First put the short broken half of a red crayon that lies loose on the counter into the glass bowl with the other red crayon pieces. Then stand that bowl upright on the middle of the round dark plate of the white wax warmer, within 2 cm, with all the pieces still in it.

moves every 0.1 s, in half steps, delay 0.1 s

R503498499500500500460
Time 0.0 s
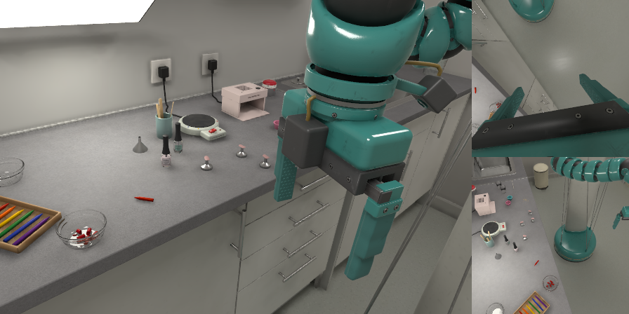C529 R521558319500600500543500410110e536501370

R495492497494502499460
R481484493486504497460
R464476491477506493500
R447470494470508492460
R435472501468512493460
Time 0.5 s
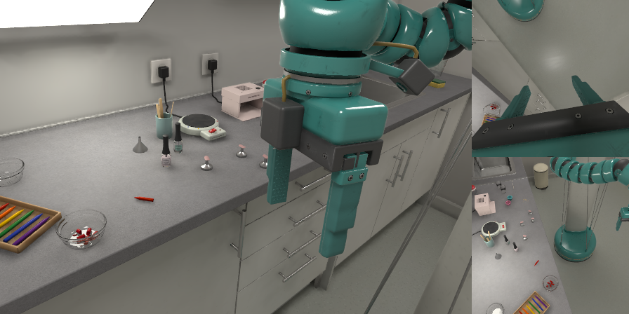C529 R515555317503599488540488409072e532502374

R427476509466514492462
R419484520467518495500
R412496530469520496500
R410504538472522498500e459534575
R412516548477522498500e464536574
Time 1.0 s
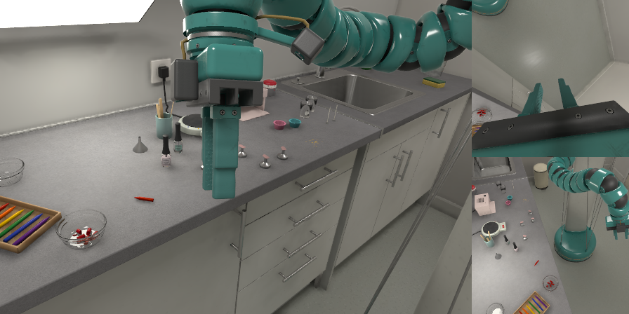C529 R494551322504591459525459412032e520511389

R416524557482522500500e476542566
R421530561485524504500e485548562
R429540568489524504500e492548561
R434544570494522504500e497542556
R443546570497520505500
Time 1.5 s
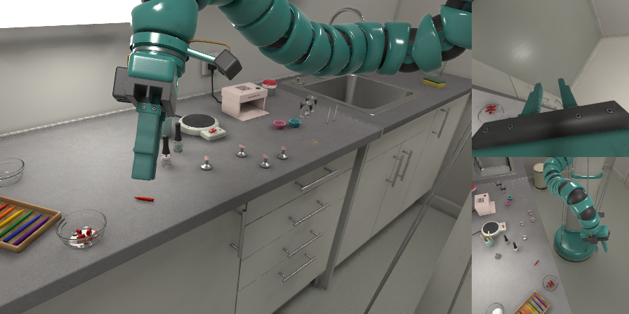C529 R472559339493585447507447415032e515522407

R454544567500518504500e506540538
R459540565502518505500e509552518
R465542563504516506500e514564498
R469546563506516505500e519562489
R471550568508516506500e520558483
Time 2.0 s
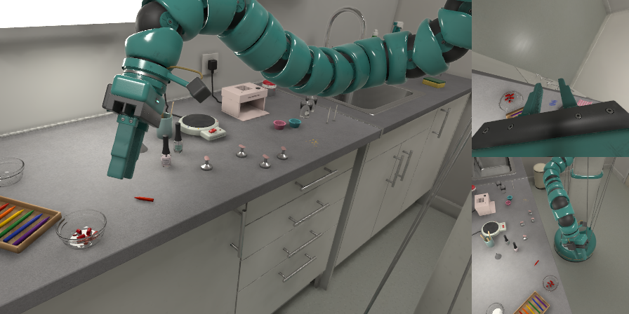C529 R460571357481584450496448415032e517535414

R472554580512516508500e521562470
R476558591516516508500e523568458
R483562594520516510500e518564460
R488558597526514511500e519554467
R491554600528512511500e521544479
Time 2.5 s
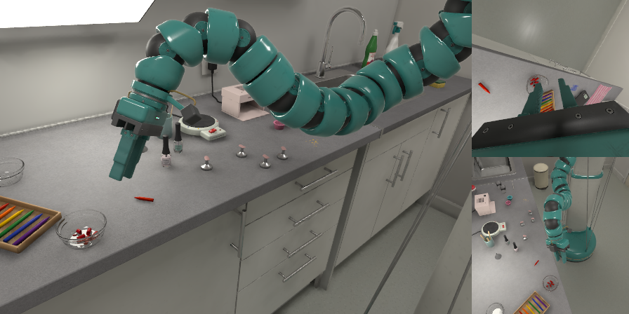C529 R454586380469588463487457410032e523551407

R495548600531510513500e524540478
R501546598536508513500
R503536593538506514500
R508530584536502513500e530526475
R511522568533500510500
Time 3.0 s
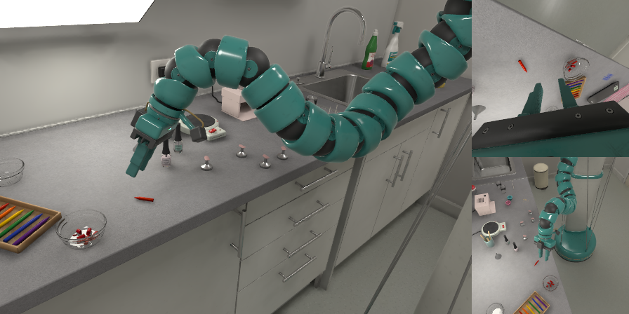C529 R453598406457590491483483403032e529563402

R509508549527500509500
R506502529519500507500
R504502515512498503500
R504500506
R504498502504500502500
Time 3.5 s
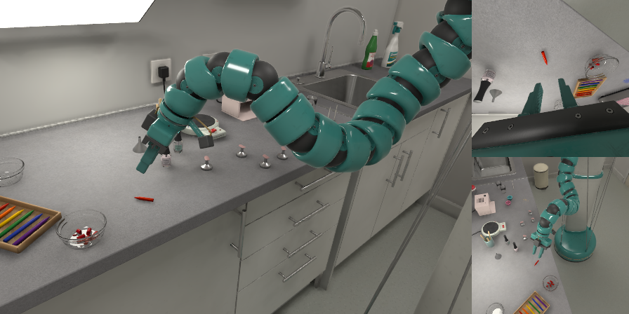C529 R454601416453588506485499401032e533567398

R504498502
R503498499502500501500
R503498499
R503498499
hold
hold
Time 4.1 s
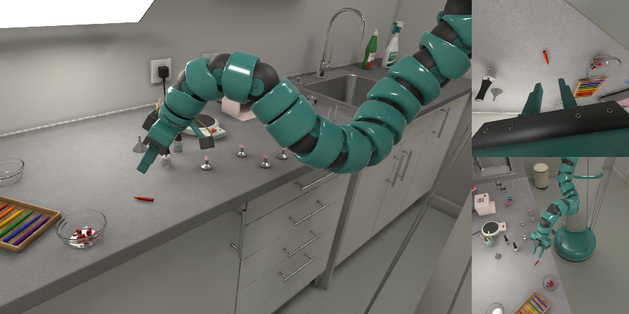C529 R454601416452587507485500401032e534568398

hold
R504496497
R505496498
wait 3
R496522500
R489550504
R484572506
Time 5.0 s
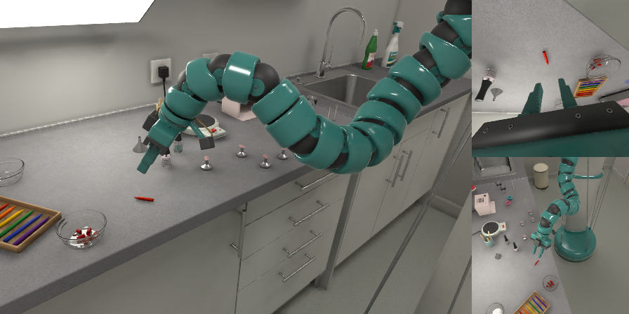C529 R454603416452587507485500401032e534568398

R484576506
R489562504
R497542501
R500522500
R503512499
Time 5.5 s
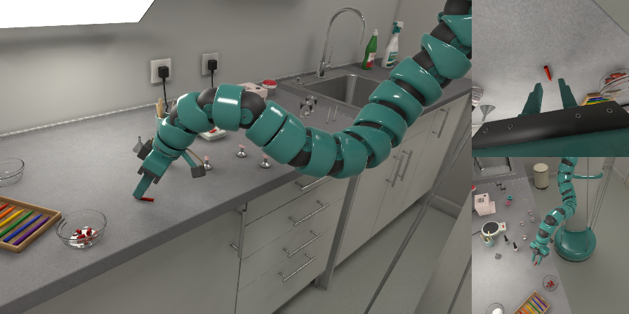C529 R451620417452588508485500401032e534578403

R503506499
R503502499
R503500499
hold
hold
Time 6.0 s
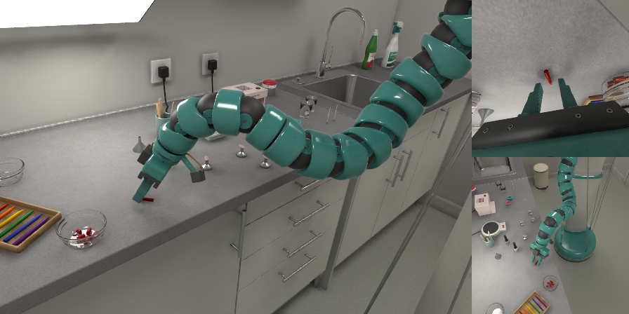C529 R450622417452587507485500401032e535579403

R503506499500500500475
R503512499
R502510501
hold
R503498499
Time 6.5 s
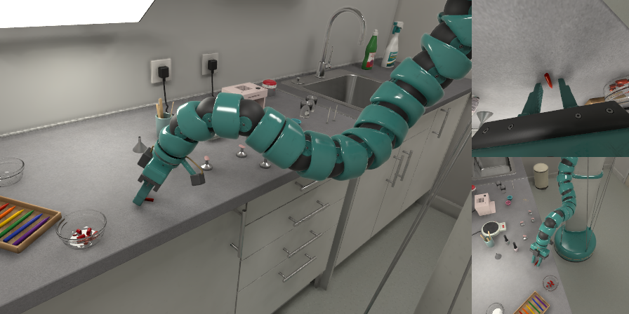C529 R450624418452587507485500401024e535580404

hold
hold
hold
R503498499500500500497
hold
hold
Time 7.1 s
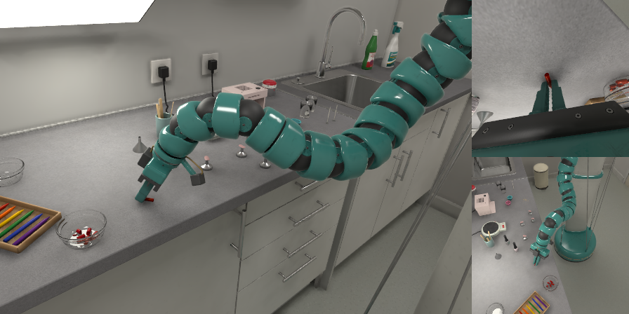C529 R450624418452587507485500401007e535580404

R499476493
R494452484500498500500
R486430469500492500500
R475424455501488503500
R465432436501486503500
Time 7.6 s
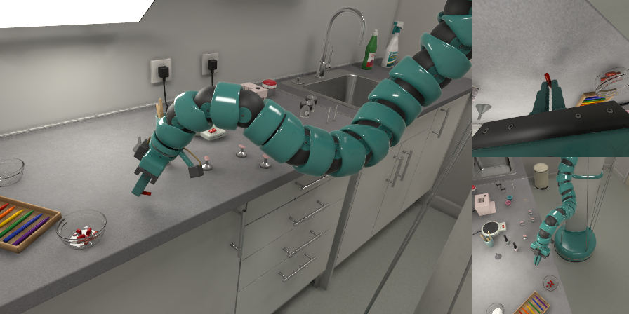C529 R449616414452588506487500401007e532575402

R461454421499484502500
R455472414499482502500
R454488413499482502500e455460516
R456496421499484502500
R466502432499488502500
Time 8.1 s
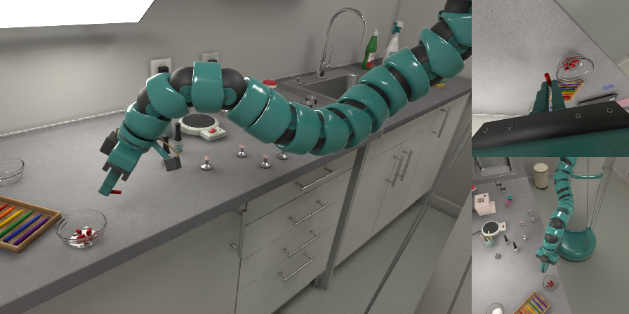C529 R437606395451587500501501400007e522564402

R477504451498492504500
R485508468
R494512481497498501500
R497508488
hold
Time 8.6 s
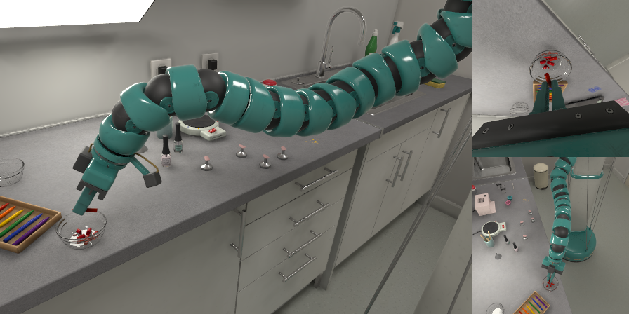C529 R431608383450587497507500400007e515559403

hold
R503498499
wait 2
R501520498
R499542497
R501550498
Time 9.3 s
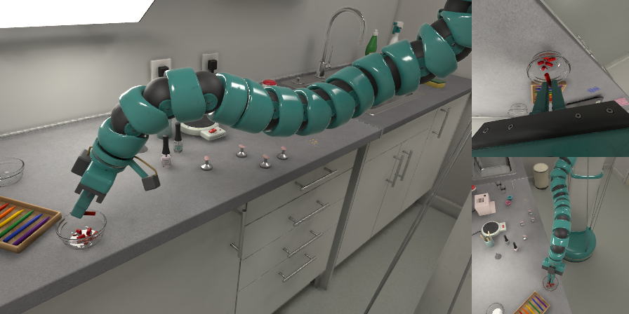C529 R430610382450586496508500400007e515560403

R501540498
R500526496
R501518498
hold
hold
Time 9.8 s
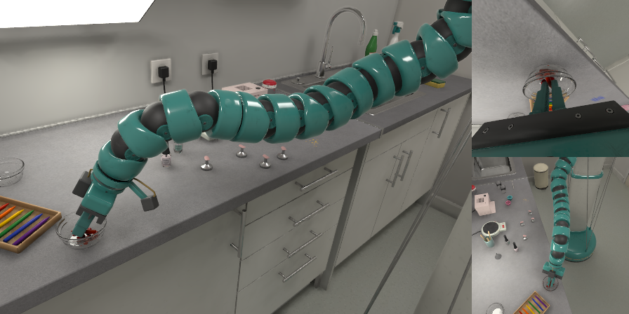C529 R429620382450586496508500400007e514564404

hold
R503498499500498500523
hold
hold
hold
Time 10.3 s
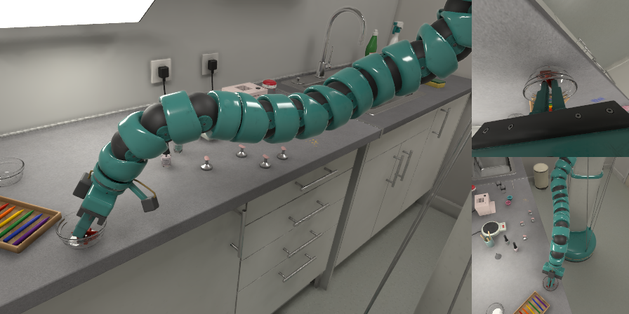C529 R429621382450587496508500400009e514564404

hold
hold
R503490499
R503474499
R501464498
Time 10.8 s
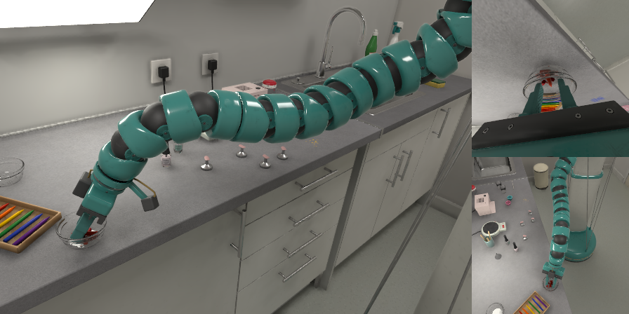C529 R429619382450586495509500400030e514564404

R500466500
R500472500
R500480500
R501486498
hold
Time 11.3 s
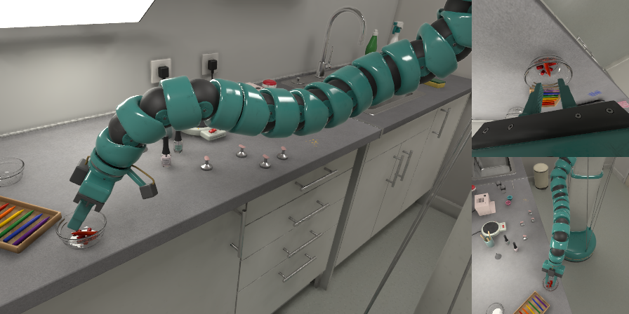C529 R429613382450587496509500400030e514561404

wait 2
R503496499500500500540
R503496499500500500540
R503498499502500501540
R503498499502500501540
R503498499500500500540
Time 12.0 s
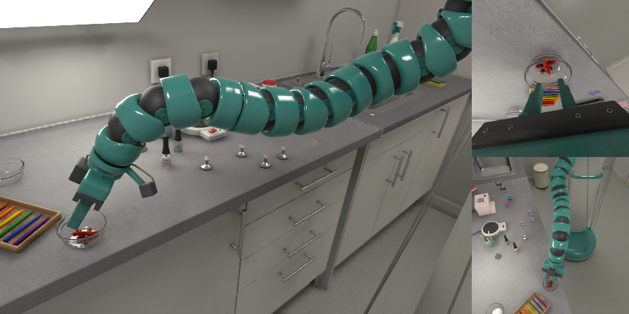C529 R429613382450587496508500400030e514560404

R503496499500500500540
R503496499500500500540
hold
hold
hold
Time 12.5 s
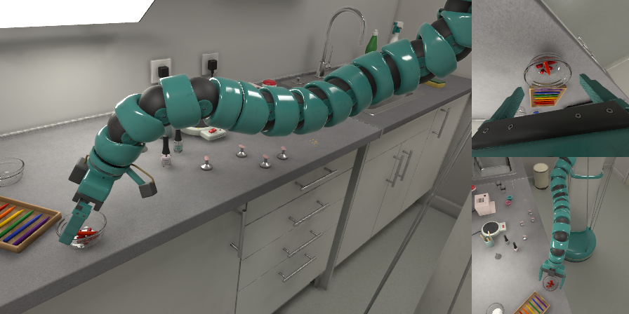C529 R429613382450587496509500400110e513560404

R504506500
R504520500e495506506
R503530499e496510507
R502528501e497512505
R504524500e500510504
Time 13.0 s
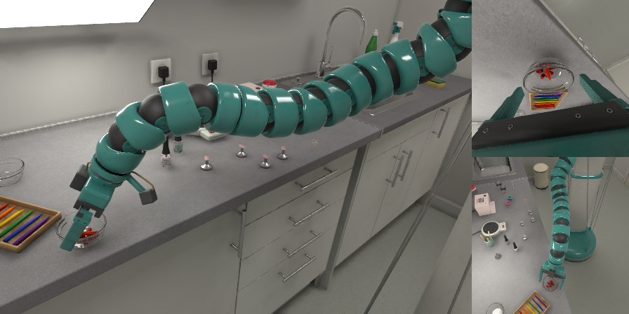C529 R429617382450587496508500400110e513561404

R504518500
R503510499
hold
hold
hold
hold
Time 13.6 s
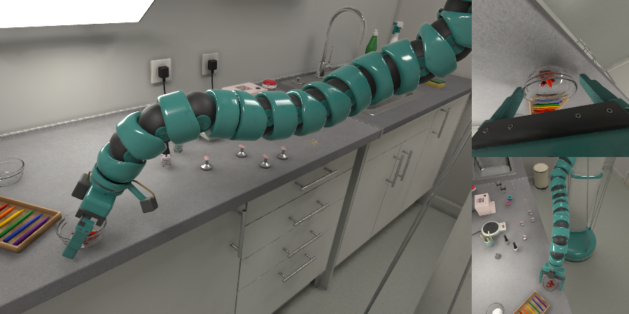C529 R429621382450587496509500400110e513563405

R502498501499500502474
hold
hold
hold
hold
hold
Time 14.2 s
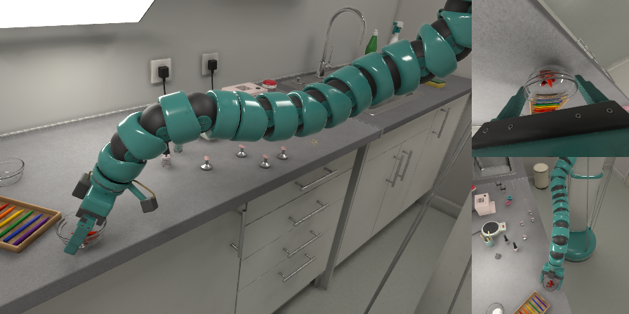C529 R429621382450586496509500400090e514564405

hold
R504496497500500500493
R504496497500500500504
hold
hold
hold
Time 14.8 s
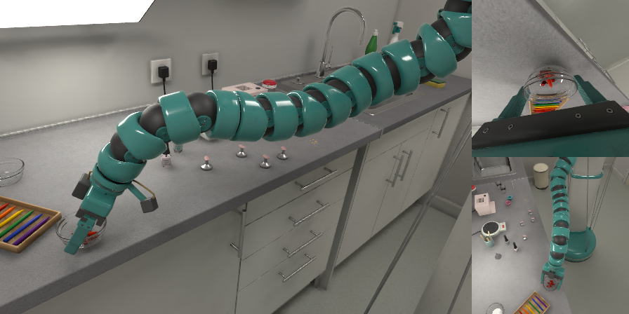C529 R429621382450586496508500400090e514564405

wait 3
R505482504
R506464510
R508440515500502500500
R512422521
R514408536500504500500
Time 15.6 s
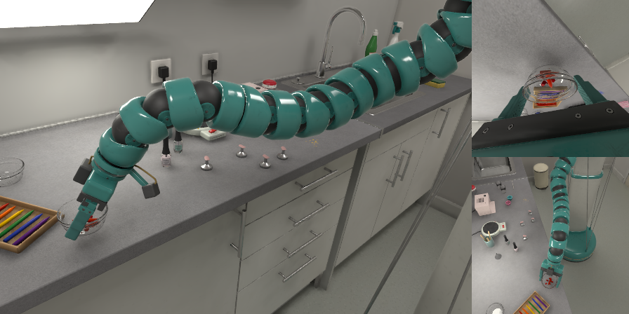C529 R430612384449586496508499400090e515562405

R518408549501506498500
R521410562503508499500
R522418573503510499500
R528434583501510498500
R530446593501510498500e508482524
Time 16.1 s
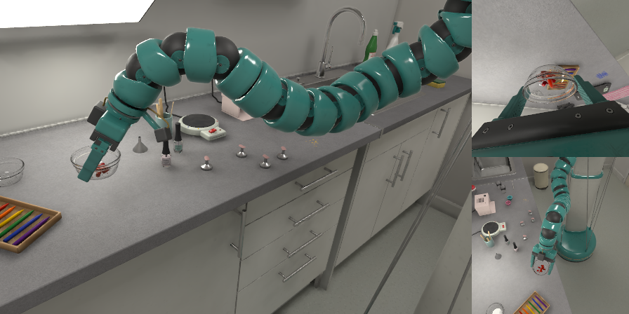C529 R434590400450586499501500400090e518555406

R531460600502510501500e510490525
R534476603502510501500
R533486605500510500500
R534492608501512498500
R534498608501510498500
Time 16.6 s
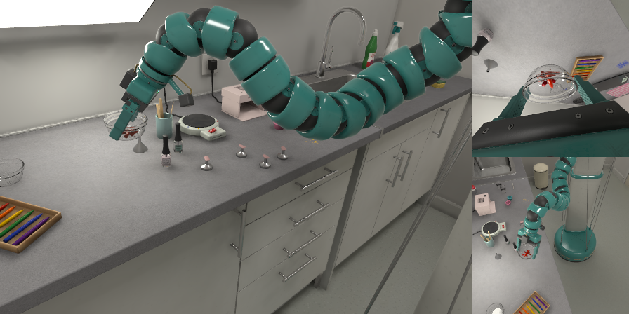C529 R442583427449586503493499400090e522553412

R534498608503510499500e508500544
R534500608503510499500e508496546
R535496606500510500500
R534496608500510500500
R534496608500510500500
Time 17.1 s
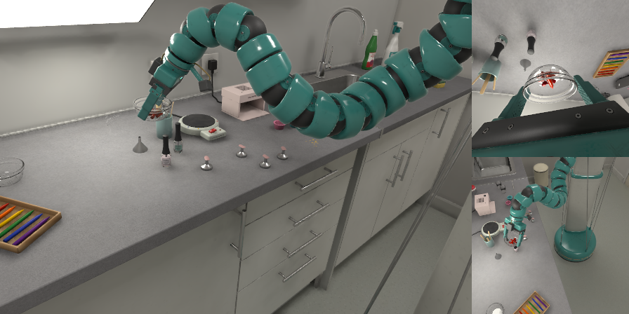C529 R451583455450586507484499401090e524554423

R535498606501510498500
R533496605502510501500e506492565
R534498608502510501500e508490566
R535500606500510500500e508502575
R529512605498512499500
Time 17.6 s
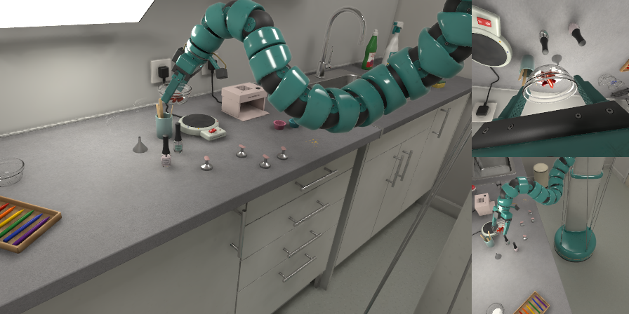C529 R461582483451586513476501403090e525554439

R530520608500512500500
R533526601501510503500
R533536596499510502500
R530552588500508500500
R527564578500508500500
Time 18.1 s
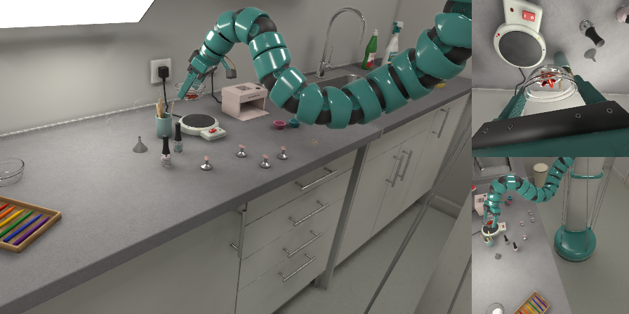C529 R468590510453586517467500406090e528559460

R520562554
R515552538e522530528
R510540520502502501500
R507530512
R505518507
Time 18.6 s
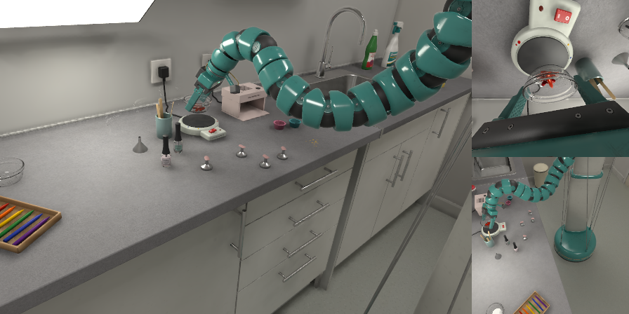C529 R471605522453586518463500407090e534568469

R505512504
hold
hold
R504498497
hold
hold
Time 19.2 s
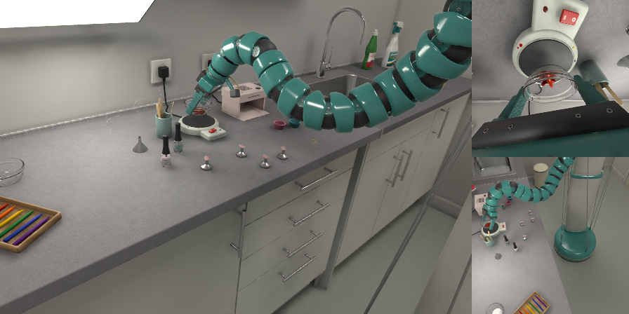C529 R471607523453586519463500407090e534571470

R505508498
R508518497
R508522497
R505516498
R504510500500500500500
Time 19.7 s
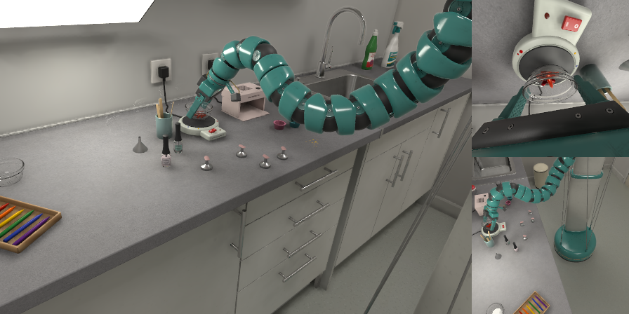C529 R472611523453586519463500407090e535573469

R504504500
hold
hold
hold
R503498499500500500520
hold
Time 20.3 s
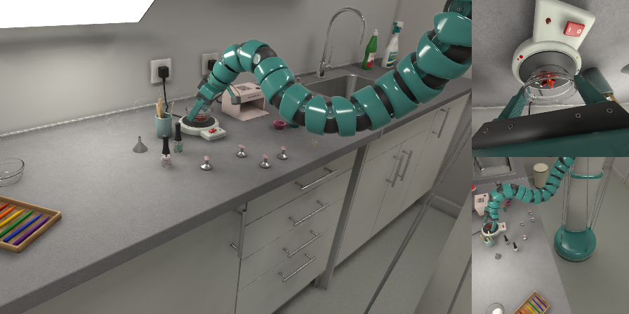C529 R473613522453587518463500407090e536574469

hold
hold
hold
hold
R506482496
R516458494
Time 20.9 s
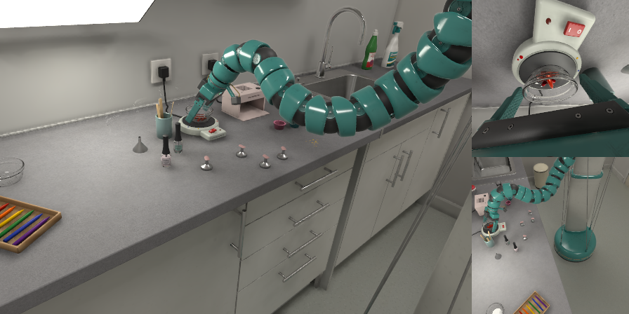C529 R473613522453587518463500407110e536574469

R525430490
R532414485
R531414486e489436481
R525436490
R517462493
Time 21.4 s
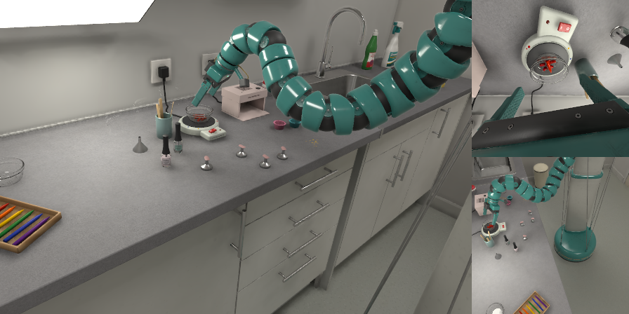C529 R478596520453586519463500407110e534565466

R509484495
hold
hold
hold
hold
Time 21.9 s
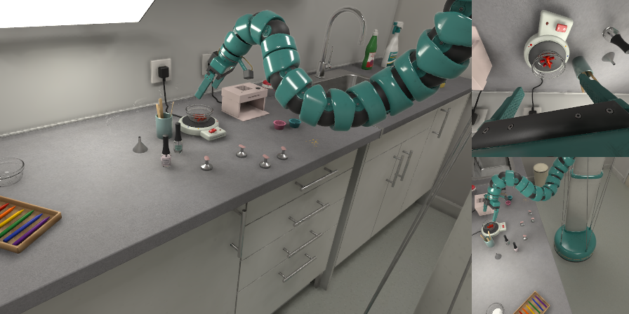C529 R480591519453587518463500407110e533561464

hold
hold
hold
hold
hold
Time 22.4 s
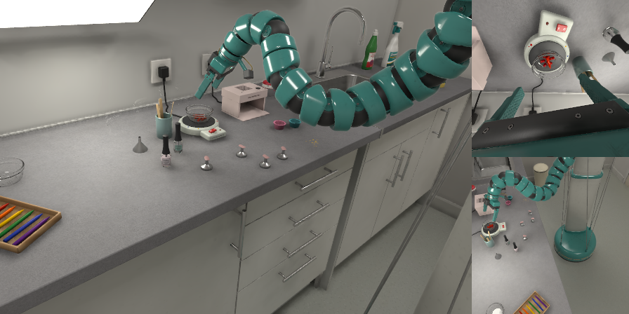C529 R480591519453587518463500407110e533561465

done
